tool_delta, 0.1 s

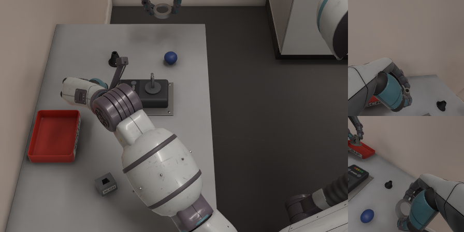R -39 903 1163, 0 100 -1, -100 0 4, 49, tips 22 20 153, 30 91 154, 6 89 154. L -220 896 829, 7 68 73, 100 -1 -9, 18, tips 21 -39 153, 30 -75 154, 6 -79 155. Camera 1050, 0 78 63, 100 0 0

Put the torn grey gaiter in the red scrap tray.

R500500500500500500485t501517498i499489498m501493498 L475458484505501495485t501491498i500504499m500503499
